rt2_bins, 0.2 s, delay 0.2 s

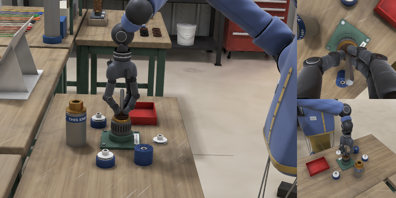R 713 122 128, 0 0 -100, -79 -61 0, 3, tips 0 -14 176, 15 11 178, -15 13 178. Camera 491 1727 750, 7 -94 -34, -99 -9 5

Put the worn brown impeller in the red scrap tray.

0 128 128 135 128 128 128 255 128 128 128 128 128 128 128 128 128
